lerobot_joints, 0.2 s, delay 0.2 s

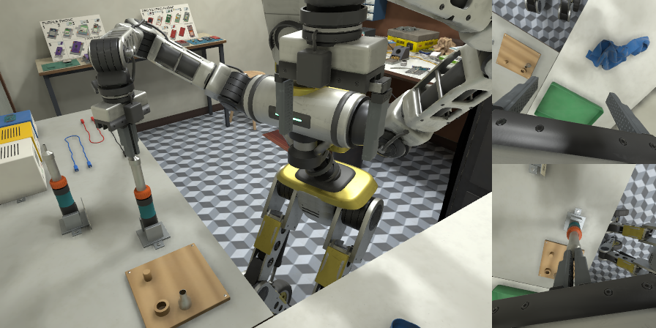R joints 138 47 -117 103 -58 93 128, 402 -218 251, 0 0 -100, -98 -19 0, 5. L joints -24 143 56 81 -43 111 -144, 380 244 409, 0 0 -100, 0 100 0, 110. Torso joints 326. Base. Camera 745 444 614, -63 -59 -51, -66 75 -5
{"right_j1.pos": 137.9, "right_j2.pos": 46.5, "right_j3.pos": -117.4, "right_j4.pos": 103.2, "right_j5.pos": -57.7, "right_j6.pos": 92.7, "right_j7.pos": 128.4, "right_grip.pos": 4, "left_j1.pos": -23.7, "left_j2.pos": 142.7, "left_j3.pos": 56.3, "left_j4.pos": 80.5, "left_j5.pos": -43.4, "left_j6.pos": 110.9, "left_j7.pos": -143.6, "left_grip.pos": 100, "t1.pos": 325.9, "forward.pos": 0.0, "left.pos": 0.0, "turn_left.pos": 0.0}

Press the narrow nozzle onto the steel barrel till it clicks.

{"right_j1.pos": 136.4, "right_j2.pos": 47.2, "right_j3.pos": -118.1, "right_j4.pos": 104.8, "right_j5.pos": -59.1, "right_j6.pos": 90.7, "right_j7.pos": 128.9, "right_grip.pos": 0, "left_j1.pos": -23.9, "left_j2.pos": 142.9, "left_j3.pos": 56.3, "left_j4.pos": 80.2, "left_j5.pos": -43.4, "left_j6.pos": 110.9, "left_j7.pos": -143.8, "left_grip.pos": 100, "t1.pos": 325.6, "forward.pos": 0.0, "left.pos": 0.0, "turn_left.pos": 0.0}
